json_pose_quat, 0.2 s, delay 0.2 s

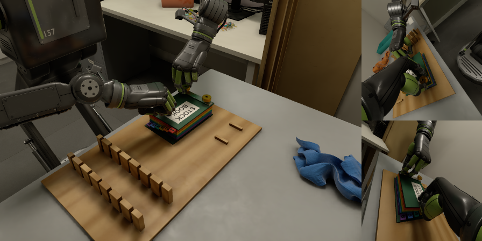R 460 37 861, 22 38 -90, 45 78 44, 0, tips 21 44 80, 17 52 126, 6 44 74, -10 40 67, -23 39 60. L 425 156 874, 1 0 -100, -3 100 0, 16, tips 14 -29 124, 25 -59 126, 5 -61 126, -10 -43 56, -22 -42 51. Base. Camera 870 -370 1314, -51 58 -64, 75 66 -1
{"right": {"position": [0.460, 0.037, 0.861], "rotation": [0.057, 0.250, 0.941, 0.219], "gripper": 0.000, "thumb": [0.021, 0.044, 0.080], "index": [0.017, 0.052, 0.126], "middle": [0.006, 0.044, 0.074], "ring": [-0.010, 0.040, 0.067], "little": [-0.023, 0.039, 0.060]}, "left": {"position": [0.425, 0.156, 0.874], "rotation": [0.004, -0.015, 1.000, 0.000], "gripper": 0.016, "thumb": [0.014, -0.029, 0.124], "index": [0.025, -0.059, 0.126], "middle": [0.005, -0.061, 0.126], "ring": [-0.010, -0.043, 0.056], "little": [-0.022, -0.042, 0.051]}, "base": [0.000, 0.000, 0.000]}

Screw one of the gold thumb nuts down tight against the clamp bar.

{"right": {"position": [0.461, 0.033, 0.853], "rotation": [0.056, 0.254, 0.942, 0.210], "thumb": [0.021, 0.044, 0.081], "index": [0.017, 0.048, 0.124], "middle": [0.006, 0.044, 0.075]}, "left": {"position": [0.424, 0.159, 0.874], "rotation": [0.003, 0.291, 0.957, 0.002], "gripper": 0.001, "thumb": [0.016, -0.051, 0.117], "index": [0.021, -0.042, 0.120], "middle": [0.005, -0.047, 0.120], "ring": [-0.010, -0.042, 0.056], "little": [-0.021, -0.041, 0.051]}}
